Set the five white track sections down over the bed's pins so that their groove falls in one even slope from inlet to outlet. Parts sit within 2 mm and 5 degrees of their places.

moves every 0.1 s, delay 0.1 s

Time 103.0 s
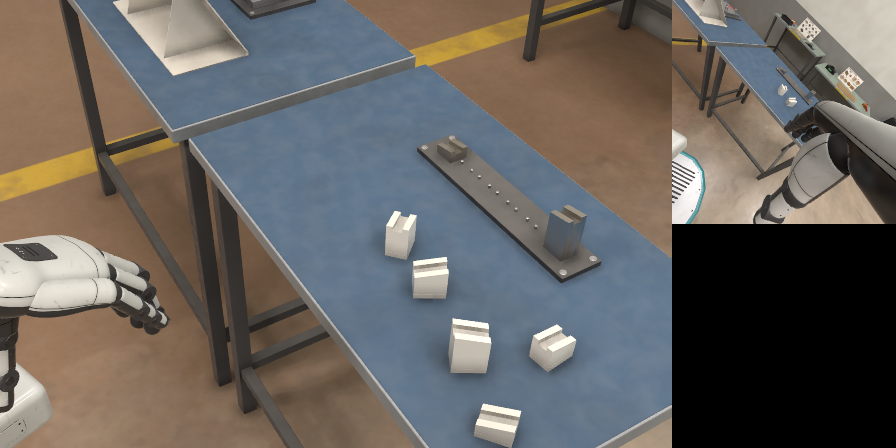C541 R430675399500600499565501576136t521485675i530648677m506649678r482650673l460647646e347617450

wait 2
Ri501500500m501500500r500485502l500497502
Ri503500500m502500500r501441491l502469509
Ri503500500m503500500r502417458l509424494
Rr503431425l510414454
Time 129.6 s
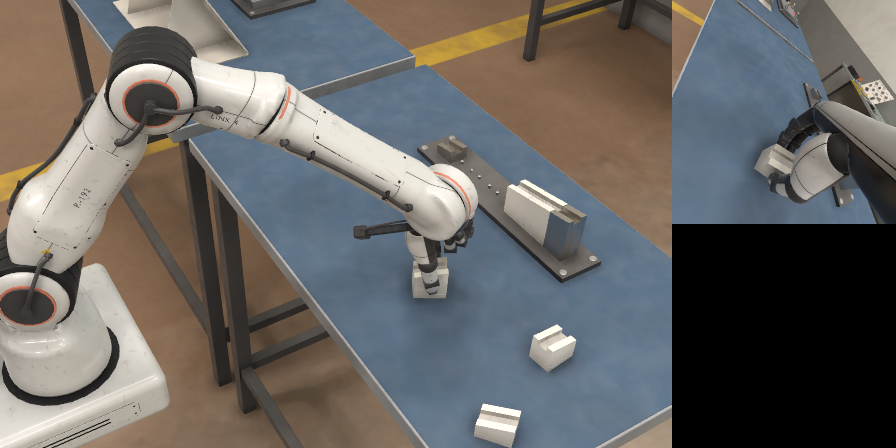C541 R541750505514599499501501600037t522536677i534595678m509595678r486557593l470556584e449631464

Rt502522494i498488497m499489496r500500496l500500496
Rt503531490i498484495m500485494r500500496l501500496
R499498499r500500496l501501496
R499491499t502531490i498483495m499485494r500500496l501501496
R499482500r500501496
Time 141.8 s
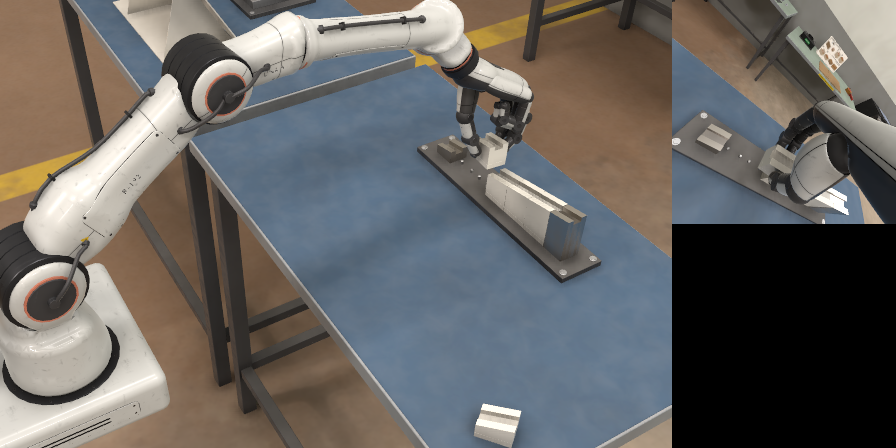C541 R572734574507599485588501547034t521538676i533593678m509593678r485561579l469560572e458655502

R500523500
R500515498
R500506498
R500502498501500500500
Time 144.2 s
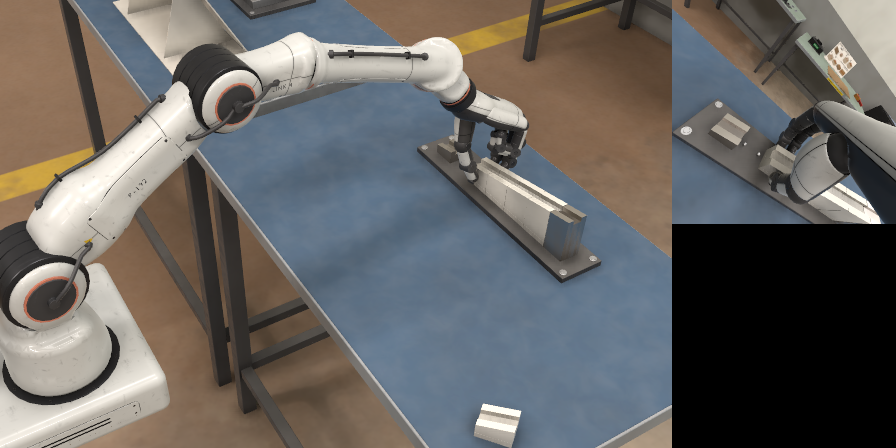C541 R573749575508599487586500550035t521537676i533593678m509593678r485561579l469560572e460659503

Rt500509498i499496499m500496499
Rt500507499i499497499m500497499
R500499499t500502500i500499500m500499500
R501499499t500499500i500501500m500501500
Rt500499500
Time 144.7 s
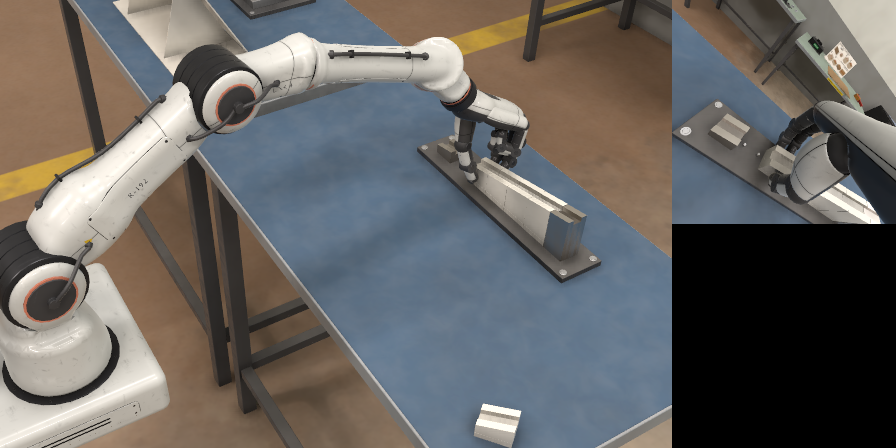C541 R574749575508599487586500551037t520535677i534594678m509594678r485561579l469560572e461659503

R500499499t500499500i500502500m500502500
Rt500499500i500503500m500503500
Rt500495500i500507500m500507500r500499502l500499502
Rt500489500i500512500m500511500l500500504
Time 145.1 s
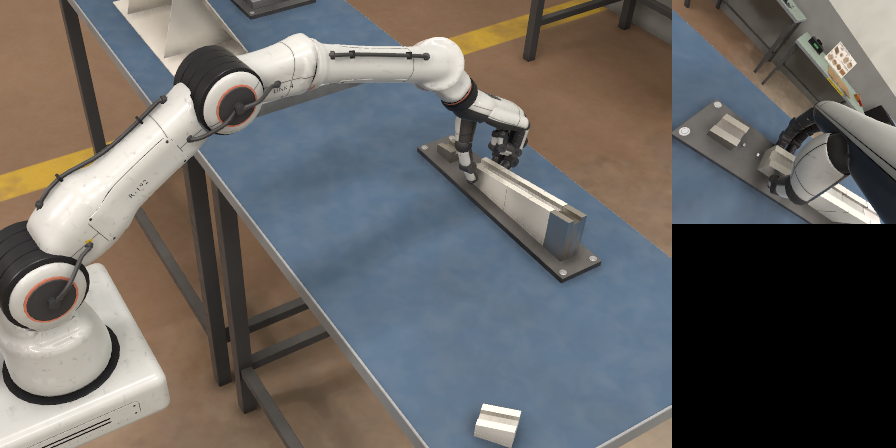C541 R574749575508599487586500551042t521533677i534596678m509597678r485561579l469560572e461660503

Rt501491500r500497508l500498505
Rt501496500i500505500r500498505l502497508
Rt501501500i500501500r501496506
R499494499r501498505l500500504
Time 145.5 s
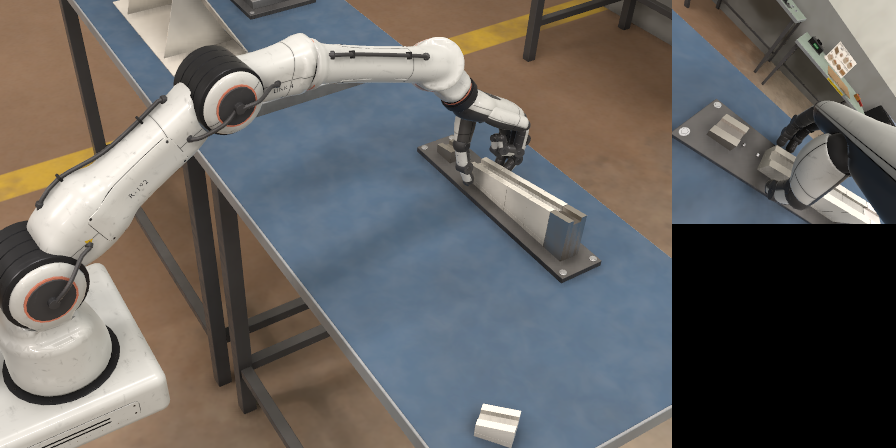C541 R574749575508599487586500551061t521524677i534607678m509607678r486558587l469556580e461660503

R499486499t500501500l500500503
R499475495r500500503
R498465487500498500500r499501502
R497463473501496501500r499501502l501499501
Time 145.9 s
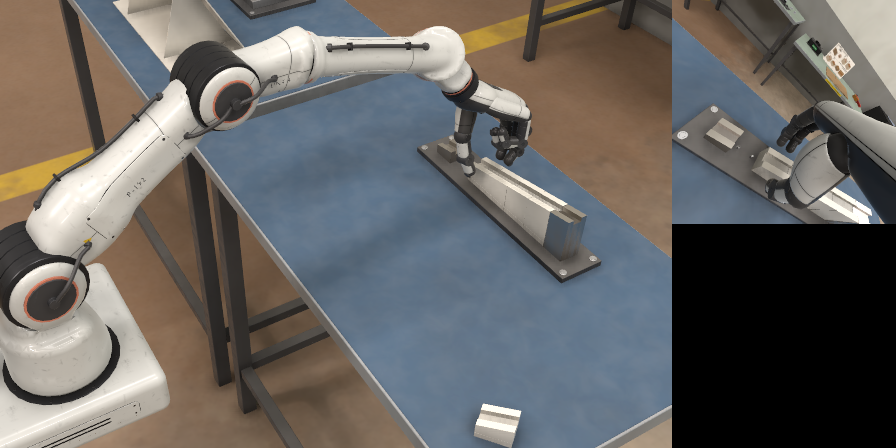C541 R574744574508599487586500551060t521526677i534607678m509607678r486556591l469556584e460657502

R496471458501495501500
R496482448501494501500
R495490445502493502500
R495496444502493503500
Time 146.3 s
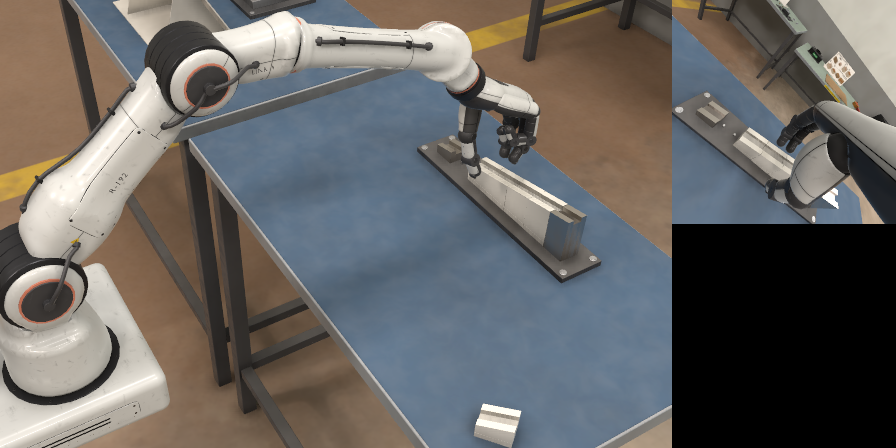C541 R572731556509599489581499558060t521526677i534607678m509607678r486557593l470555585e455644492

R495499443501493502500
R495499443501493502500
R495499444501493502500
R495500443501493503500
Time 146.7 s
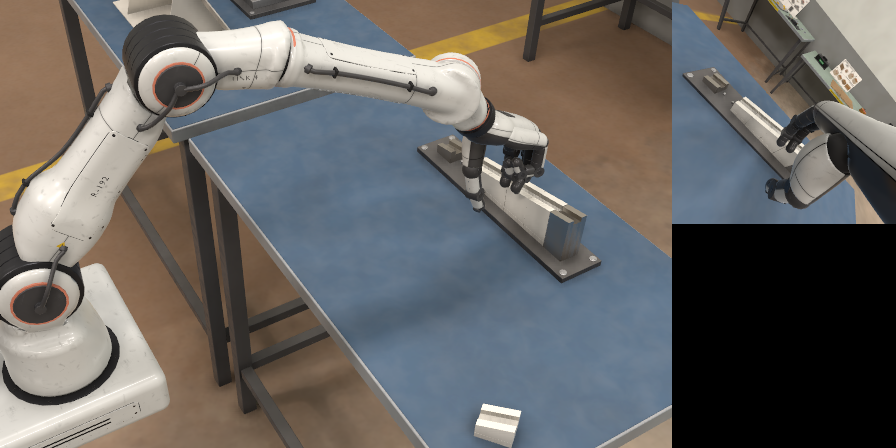C541 R570730532508599492574499567060t521526677i534607678m509607678r486557593l470555585e451635479

R495500444501493503500
R495500443501493502500
R495500444501493502500
R495499445501493503500
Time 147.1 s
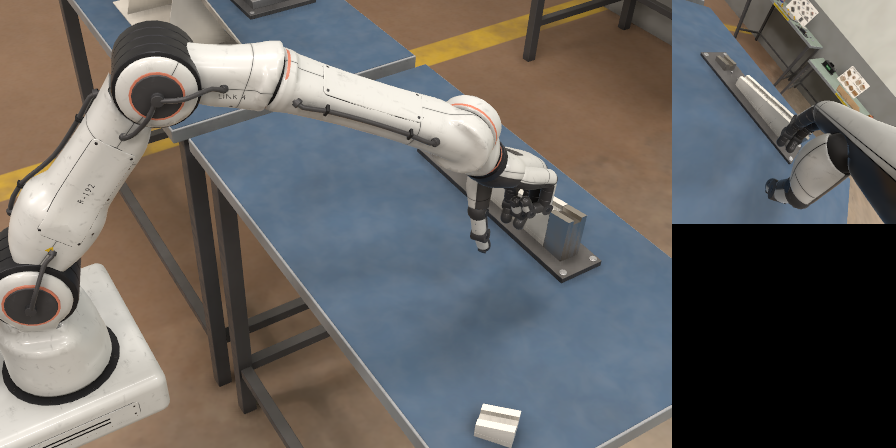C541 R568730507507600495566499575060t521526677i534607678m509607678r486557593l470555585e448632468

R495500444500493503500
R495500443500493502500
R495500445501493502500
R495500444501492503500
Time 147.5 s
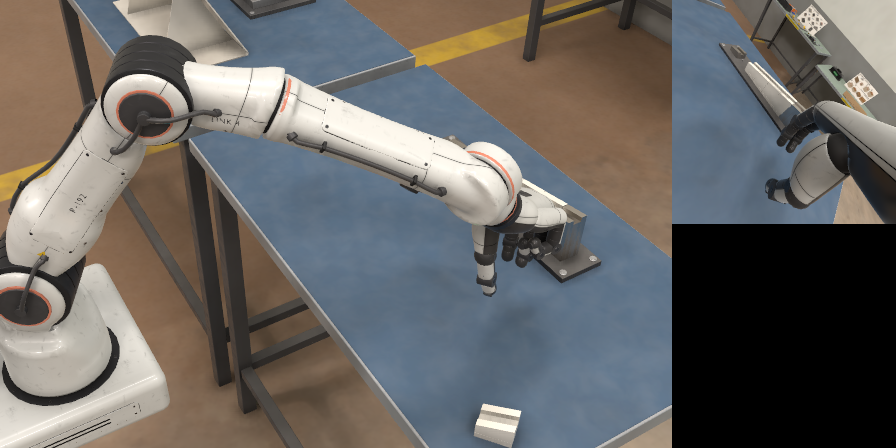C541 R566730483506600497558499582060t521526677i534607678m509607678r486557593l470555585e449631459

R495501444500492503500
R495501444500493503500
R494501444500493503500
R494504445500493503500
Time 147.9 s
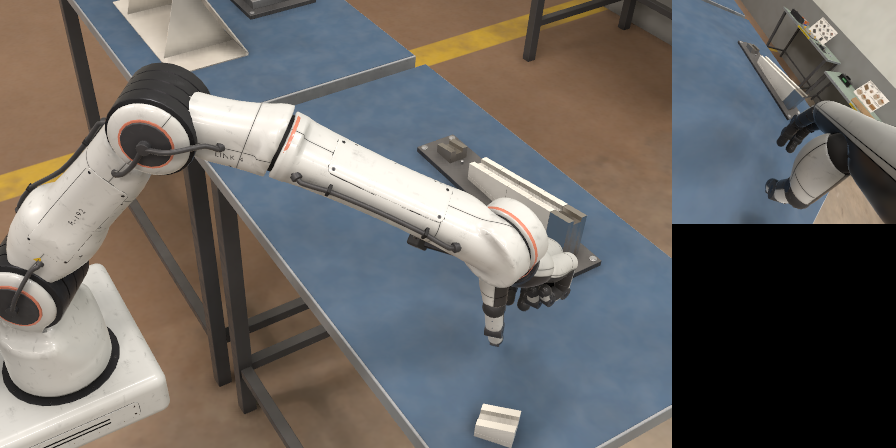C541 R564730459504600499548499588060t521526677i534607678m509607678r486557593l470555585e452634449

R495509446500493502500
R496516454500494502500
R496523466500496502500
R497523480499498502500
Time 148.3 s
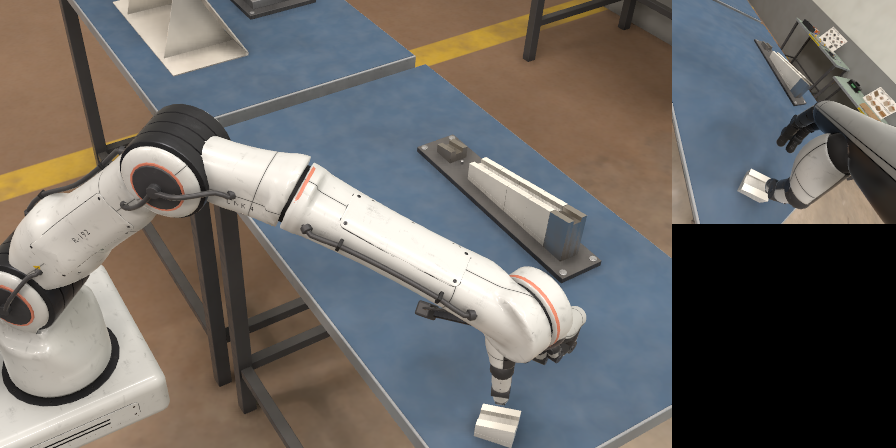C541 R562736438502600500539499592060t521526677i534607678m509607678r486557593l470555585e458641439

R498518490
R499511497
hold
hold
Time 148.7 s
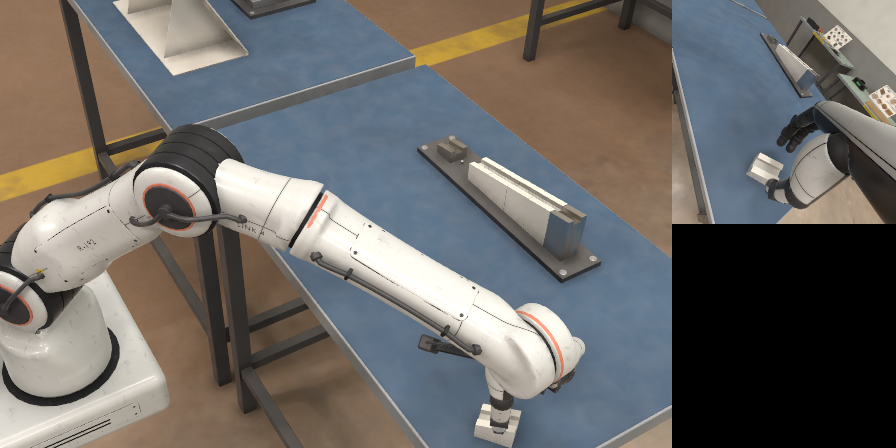C541 R561743434500600500538500593060t521526677i534607678m509607678r486557593l470555585e461646436

hold
hold
R498499501
R497499502
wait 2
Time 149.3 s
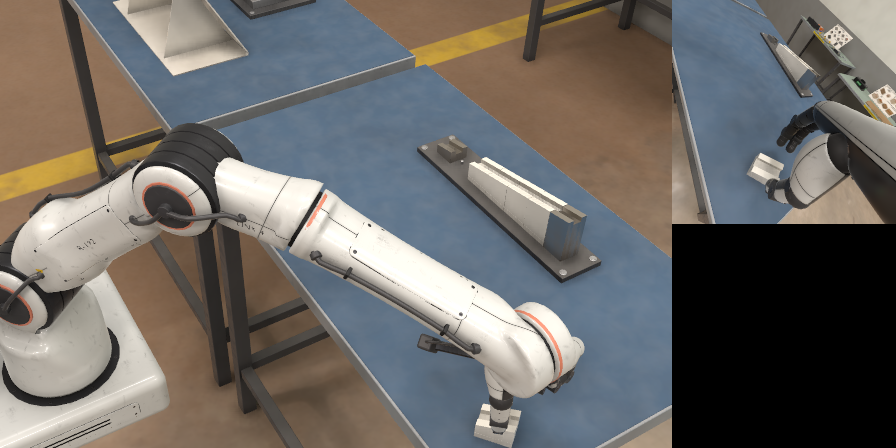C541 R561743434500600499538501593060t521526677i534607678m509607678r486557593l470555585e461645436

hold
R497503500
R495507500
R494513499
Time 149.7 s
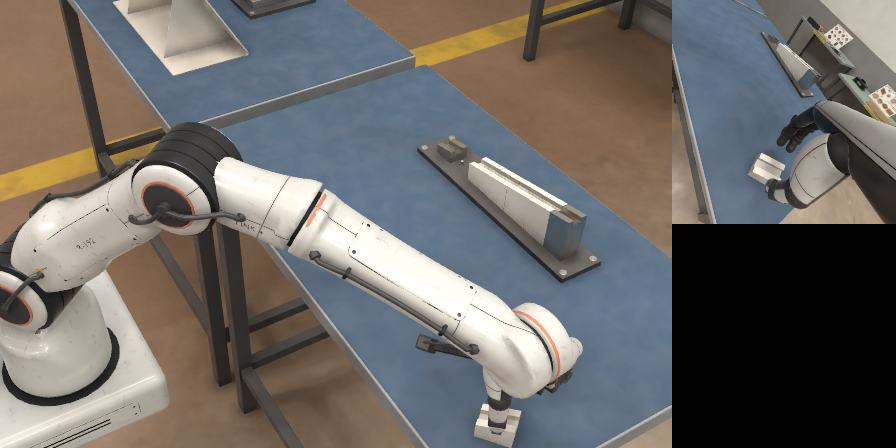C541 R560744434500600499538501593060t521526677i534607678m509607678r486557593l470555585e461645436

R495516499
R497516499
R498513500t500503500i500497500m500497500
R499508500t500509500i500491500m500492500
